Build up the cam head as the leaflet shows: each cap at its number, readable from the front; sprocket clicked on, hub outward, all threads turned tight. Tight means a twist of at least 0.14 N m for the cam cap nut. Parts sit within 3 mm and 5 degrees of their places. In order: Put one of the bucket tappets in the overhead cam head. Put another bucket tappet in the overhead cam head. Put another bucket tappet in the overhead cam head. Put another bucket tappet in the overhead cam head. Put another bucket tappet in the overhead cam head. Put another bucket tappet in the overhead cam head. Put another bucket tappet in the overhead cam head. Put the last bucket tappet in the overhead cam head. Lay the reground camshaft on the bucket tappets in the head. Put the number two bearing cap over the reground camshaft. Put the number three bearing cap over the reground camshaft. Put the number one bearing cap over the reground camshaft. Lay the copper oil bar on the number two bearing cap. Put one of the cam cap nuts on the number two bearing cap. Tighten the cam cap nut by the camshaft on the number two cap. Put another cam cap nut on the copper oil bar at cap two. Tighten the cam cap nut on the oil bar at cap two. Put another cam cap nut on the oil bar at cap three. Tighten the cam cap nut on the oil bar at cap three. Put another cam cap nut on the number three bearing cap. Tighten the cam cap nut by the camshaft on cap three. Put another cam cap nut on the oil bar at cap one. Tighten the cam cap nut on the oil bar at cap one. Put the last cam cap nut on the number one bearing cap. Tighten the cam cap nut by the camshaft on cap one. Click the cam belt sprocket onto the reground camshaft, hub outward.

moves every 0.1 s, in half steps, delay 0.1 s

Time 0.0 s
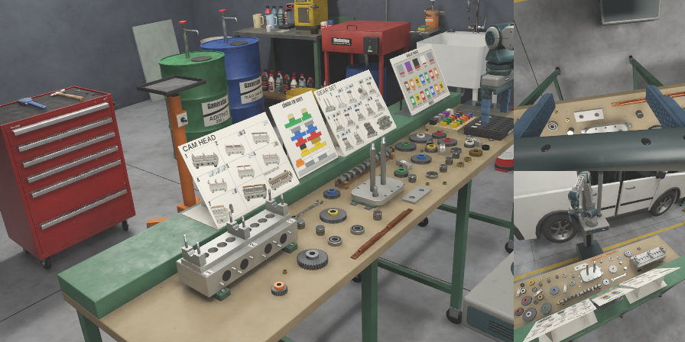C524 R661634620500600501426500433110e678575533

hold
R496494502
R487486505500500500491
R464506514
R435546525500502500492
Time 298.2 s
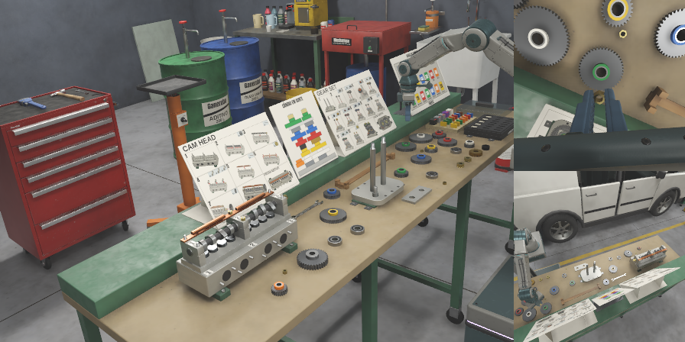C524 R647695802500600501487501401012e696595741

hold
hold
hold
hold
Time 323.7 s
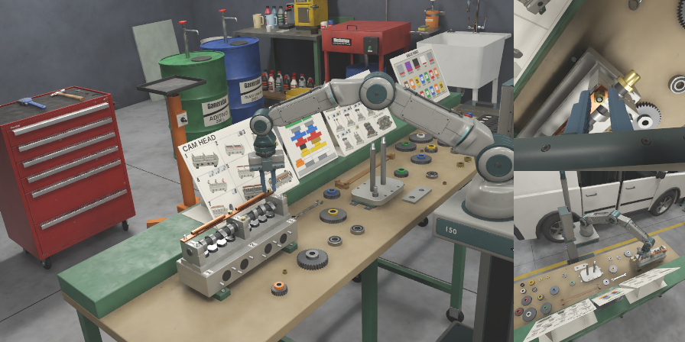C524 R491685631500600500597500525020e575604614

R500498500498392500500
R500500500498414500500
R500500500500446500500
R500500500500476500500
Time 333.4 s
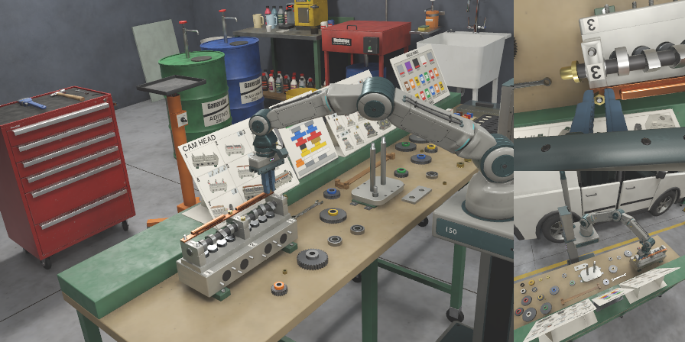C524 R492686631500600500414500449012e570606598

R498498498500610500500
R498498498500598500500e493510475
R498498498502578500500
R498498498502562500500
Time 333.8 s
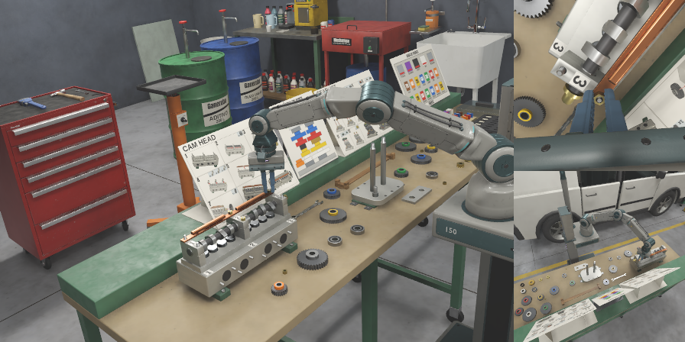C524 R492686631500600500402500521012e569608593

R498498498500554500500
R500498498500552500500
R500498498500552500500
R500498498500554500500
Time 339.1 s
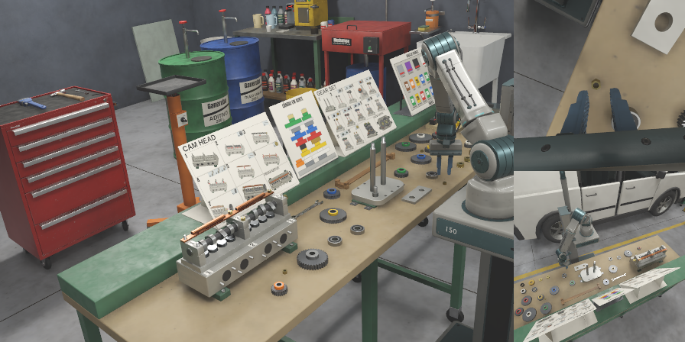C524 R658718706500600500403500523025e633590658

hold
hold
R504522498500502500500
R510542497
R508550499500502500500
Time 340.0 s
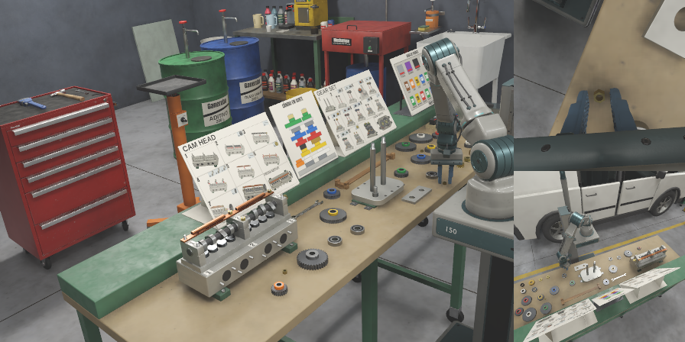C524 R659728705500600500403500524025e635595664

R500500498500500500475
hold
hold
hold
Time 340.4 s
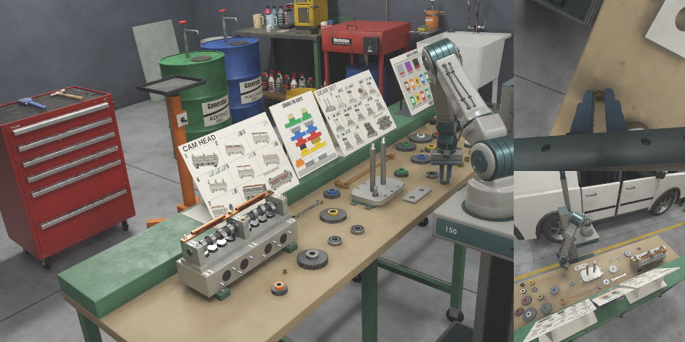C524 R659728705500600500403500524012e635595664

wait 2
R500470500
R496438498500496500500
R473418485500482500500
R447418470500464500500
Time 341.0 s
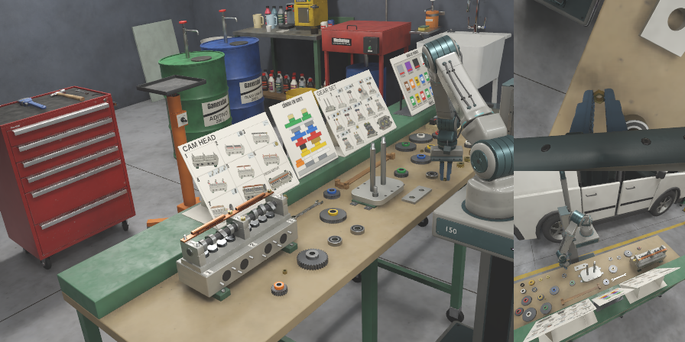C524 R658720705500600500402500522012e633588657

R418430457500444500500
R397444447498430500500
R388452442498424500500
R386452439498422500500
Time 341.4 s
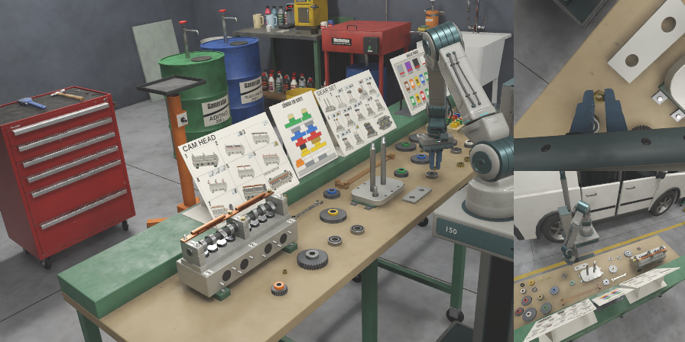C524 R640706695500600500402500480012e628576641

R388452440500422500500
R388452442500422500500
R388456442500422500500
R386462439498420500500
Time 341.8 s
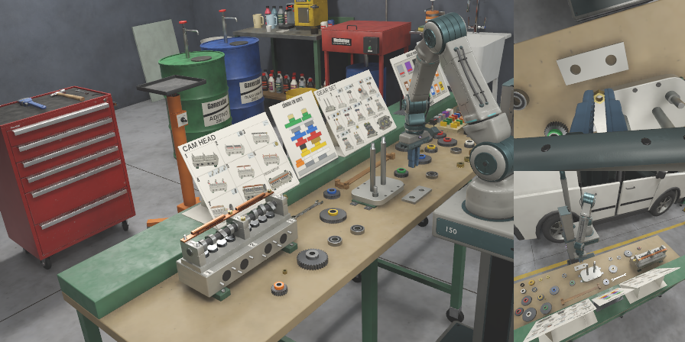C524 R617696683500600501428501430012e625569625

R384468439498420500500
R382474439500420500500
R382478439500418502500
R382480439498418502500
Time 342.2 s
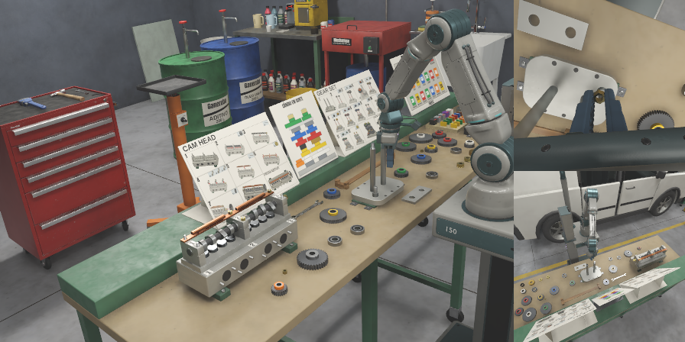C524 R593690670501600501479501402012e623567617

R380480439498418502500
R380482439500418500500
R380482439500418500500
R382482439500418502500
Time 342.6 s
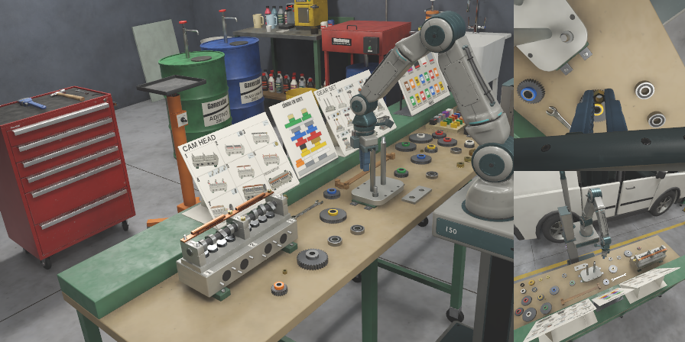C524 R568685657501600500538500407012e616568614

R382482439500418502500e466518502
R382482437500418500500
R382480439500418500500
R380482439500418502500
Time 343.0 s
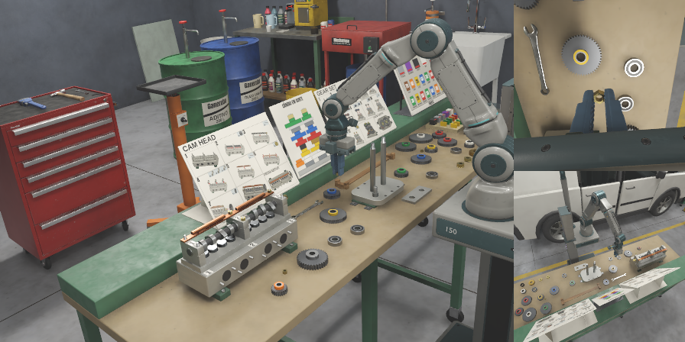C524 R543682644501600500584500445012e607573615

R380482437498418502500
R382482437498418500500
R382482439500418500500
R388482442500422502500
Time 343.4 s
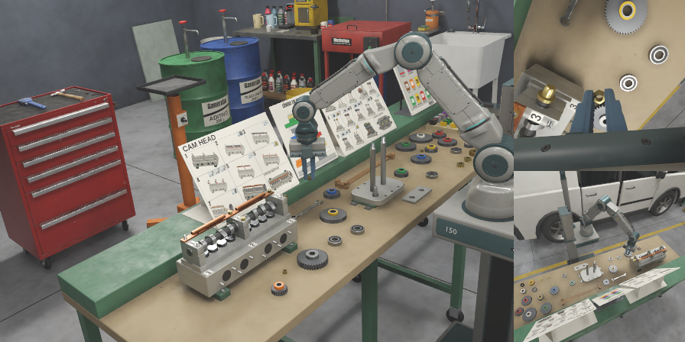C524 R518678630501600500600499502012e594582615

R410486454500438502500
R437490467500456502500
R468496482500476502500
R488498495
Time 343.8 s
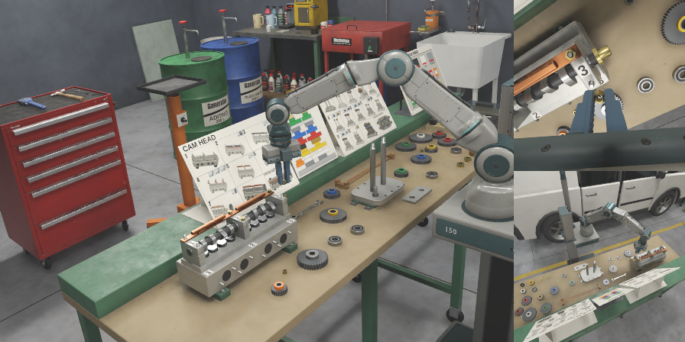C524 R501675621500600500591500542012e585591615

hold
hold
R502524498
R502546496
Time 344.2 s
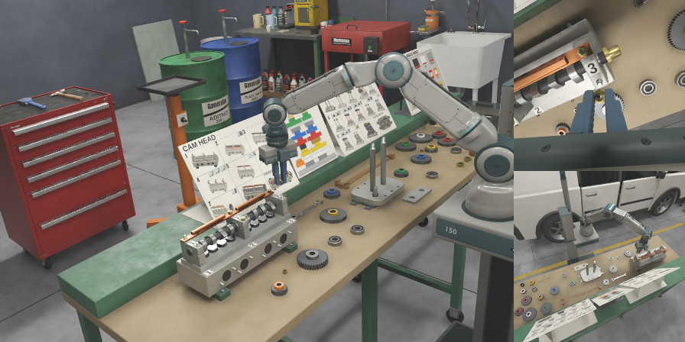C524 R501675621500600500590500543012e585591615

R502550498
R500536500
R502524500
R500520500
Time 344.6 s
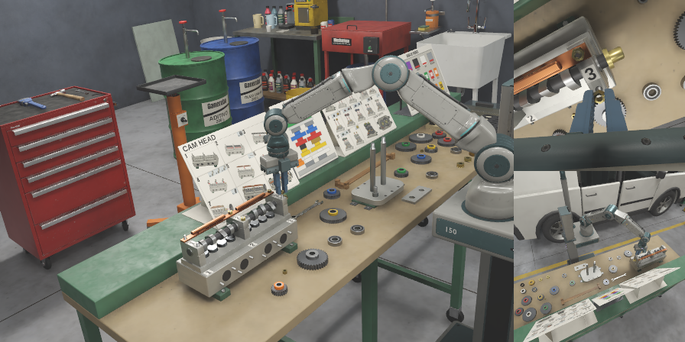C524 R501684621500600500590500543012e583593615

hold
hold
R500504500500522498500
R500500500500550500500
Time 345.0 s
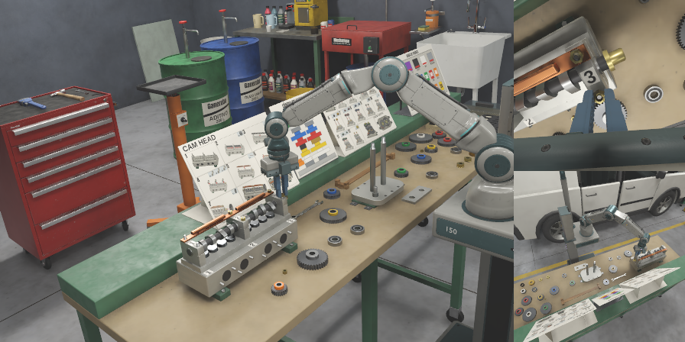C524 R501685621499600500591500542012e583594615

R500500500500582500500
R500500500500604500500
R500500500500614500500
R500500500500616500500
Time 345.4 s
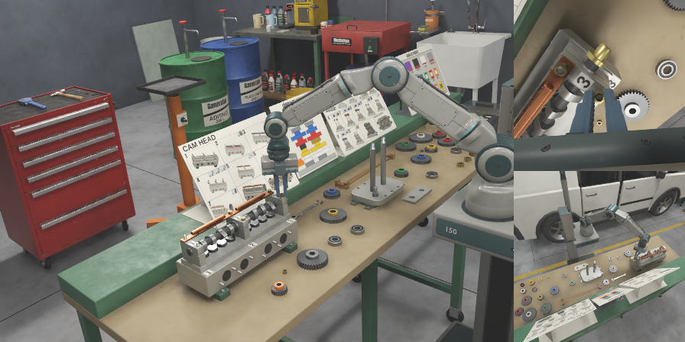C524 R501685621500600500598500481012e582593610

R498500500500618500500
R498500500502618498500
R498500500502616498500
R498500500502616500500
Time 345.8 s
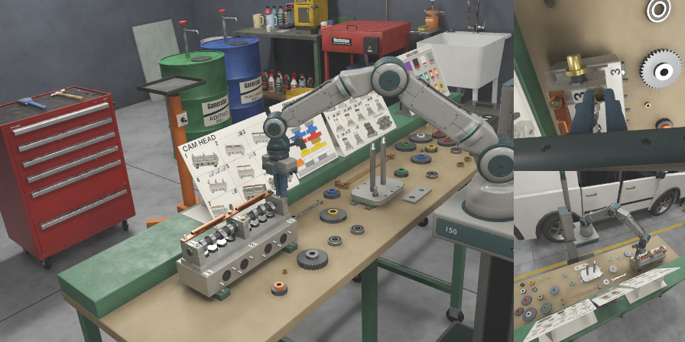C524 R501686621500600500551500414012e580593603

R498500500500616502500
R498500500500616500500
R500500500500616500500
R500500500502618500500
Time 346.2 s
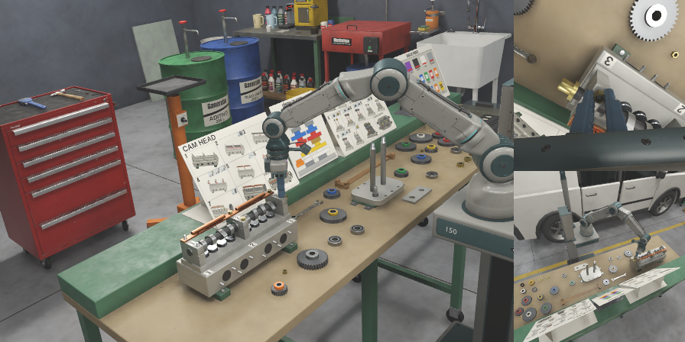C524 R501686621500600500470500405012e579594597

R500500498502618500500
R500500498502616500500
R500500498500616500500
R500500498500616500500
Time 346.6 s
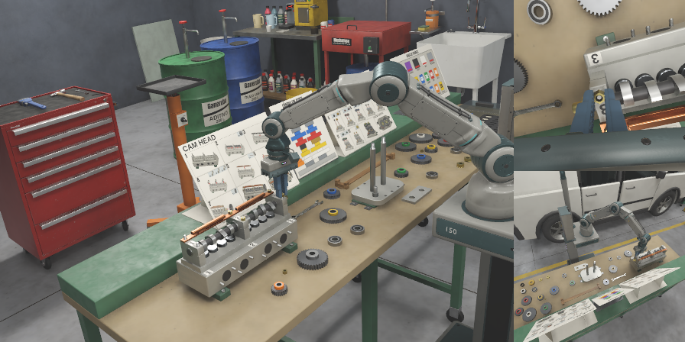C524 R501686622500600500409500459012e577595591

R500500498500616500500
R500500496500616500500
R500500496500618500500
R500498496500614500500
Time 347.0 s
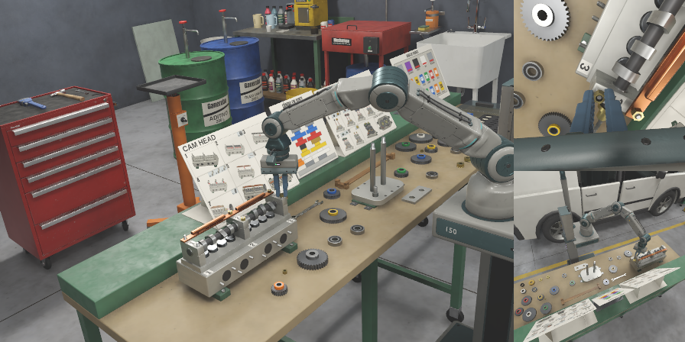C524 R501686622500600500409500541012e576597585

R500498496500594500500
R498498496500568500510
R498498496500536500508
R500500500500508500500
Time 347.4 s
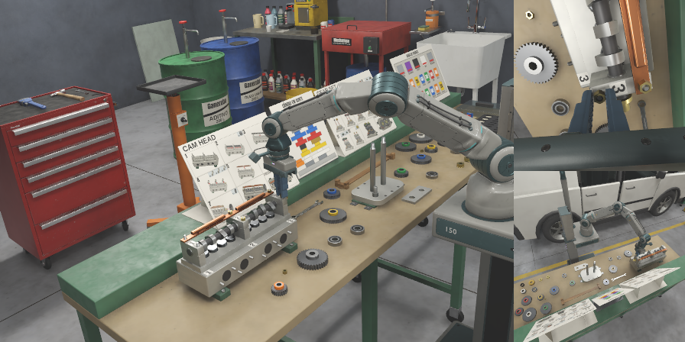C524 R501685621500600500449500586022e575599581

R500502502500478500500
R500502502500450500500
R502500502500418500500
R502498502500392500500
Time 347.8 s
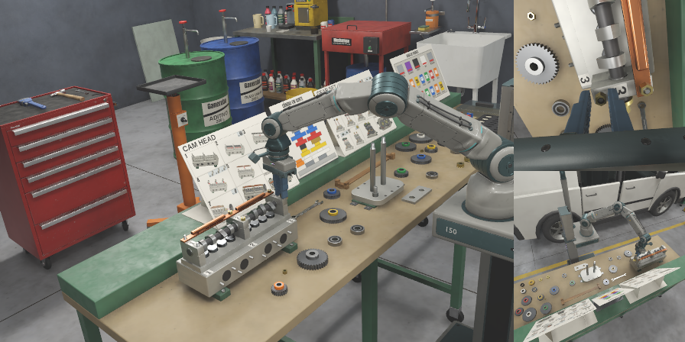C524 R501686621500600500431500572020e575598584

R502498502500382500500
R500500502500380500500
R500500500500378500500
R500500500500378500500
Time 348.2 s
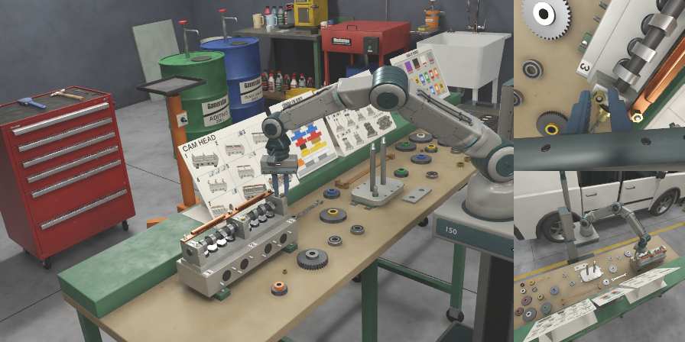C524 R501686621500600500400500496020e577595590

R500500500500380500500
R500500500500380500500
R500498500498378500500
R502500500498378500500
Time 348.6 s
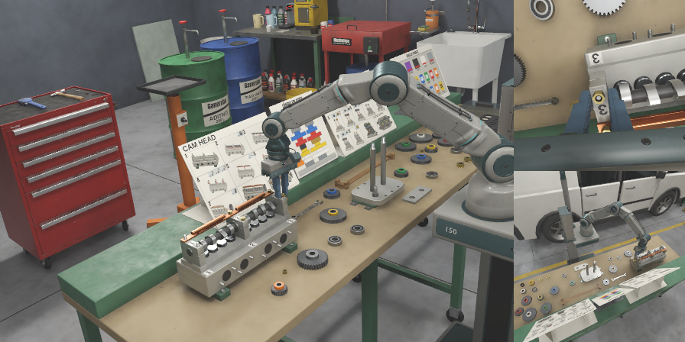C524 R501686621500600500439500421020e579593596

R500500500500380500500
R500500500500380500500
R500500500500380500500
R502500502500380500500
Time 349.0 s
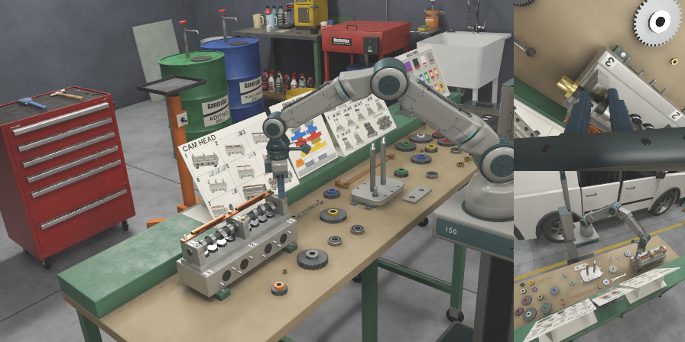C524 R501686621500600500522500402020e580593603

R500500500500378500500
R500500500500378500500
R500500500500380500500
R502500500500380500500
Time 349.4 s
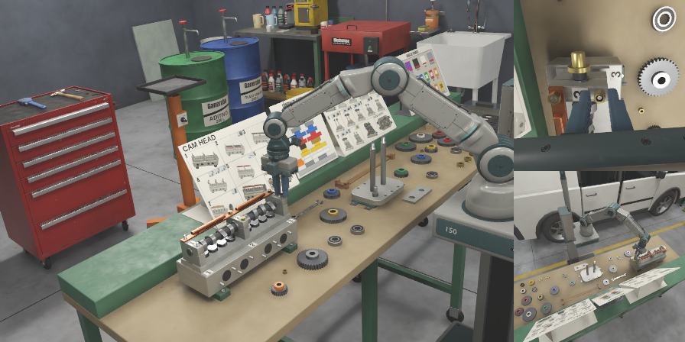C524 R501686621500600500589500454020e582593609

R502500500498380498500
R500500500498380498500
R500502502500378500500
R500500500500382500500e508508537
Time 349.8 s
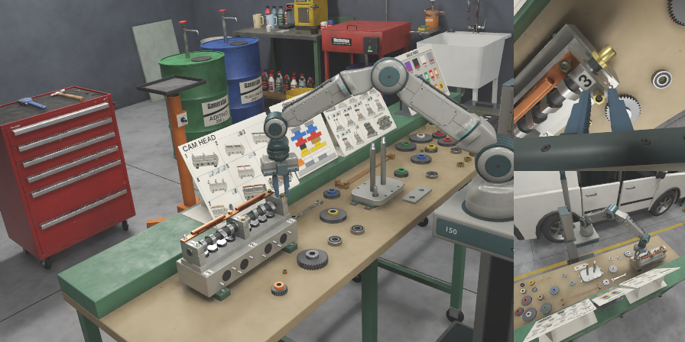C524 R501686621501600500593500538020e583594616

R502500500498404500500
R500500502498430500500
R500500500500462500500
R500500498500486500500
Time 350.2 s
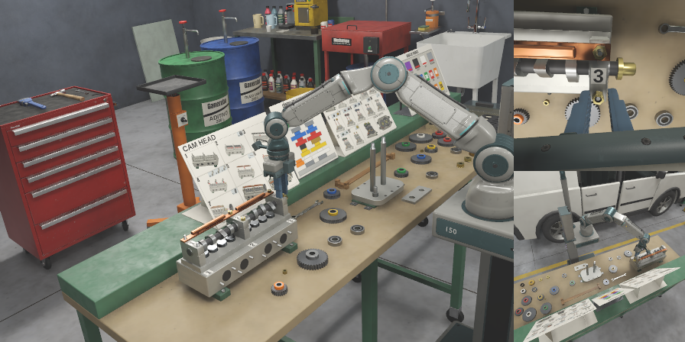C524 R501686621500600500552500585020e583596621

hold
hold
R500500500500502500480
hold
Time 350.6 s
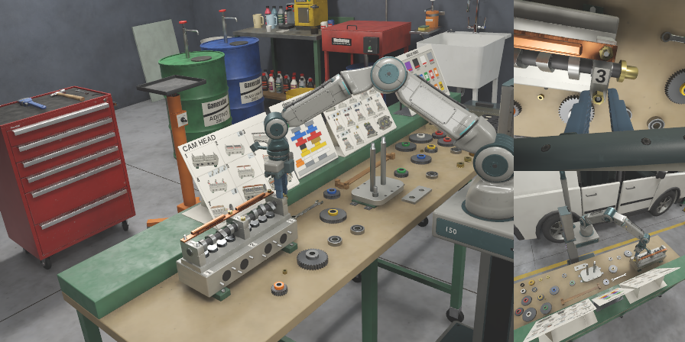C524 R501686621500600500550500587018e583596621

hold
R502498502
R502498502500504500500
R502498502500524500500
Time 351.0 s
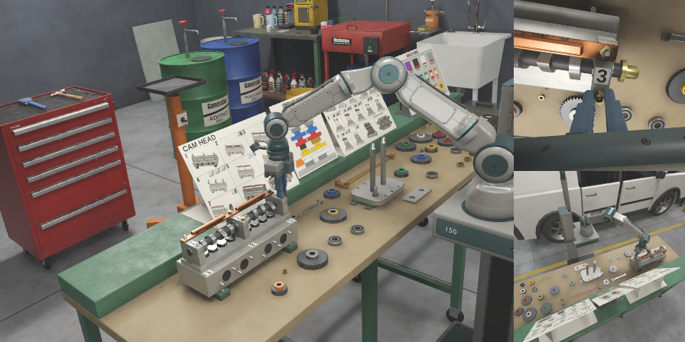C524 R501686621500600500551500586012e583596621

R502498502502550500500
R502498502502582500500
R502498502502608500500
R500498502502620500500
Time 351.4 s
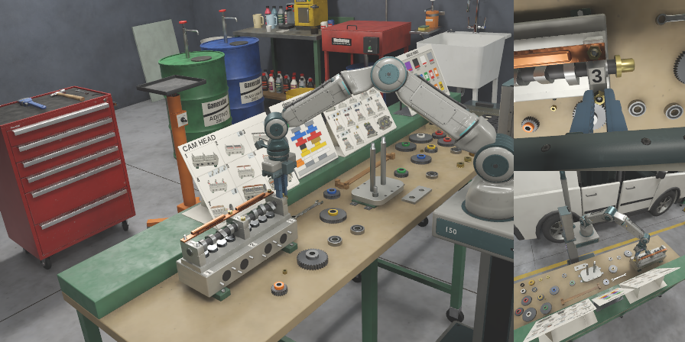C524 R501686621500600500582500557012e583594617

R500498502502622500500
R500498502502622500500
R500498502502620500500
R500498500502620500500
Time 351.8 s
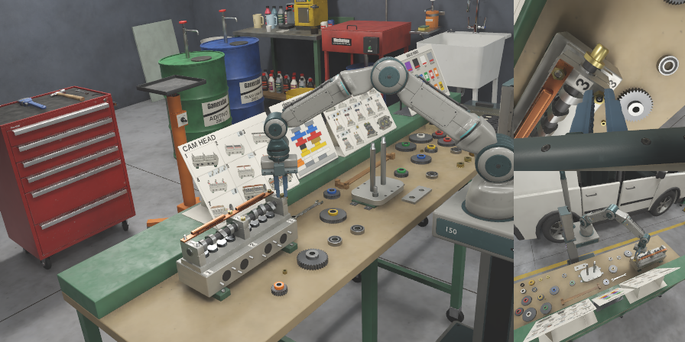C524 R501686621500600500596500473012e582593610

R500498500502622500500
R500498500502622500500
R500498500500620500500
R500498500500620500500
